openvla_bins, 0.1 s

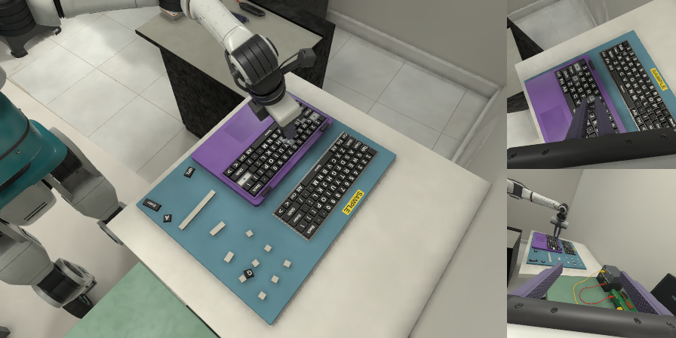R -414 255 372, 94 -18 30, 35 61 -71, 128. L 77 -89 775, 29 33 90, 54 72 -44, 16. Base. Camera 1559, -2 -51 -86

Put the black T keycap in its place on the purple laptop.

128 128 128 128 128 128 255 131 128 133 127 120 116 28 128 128 128
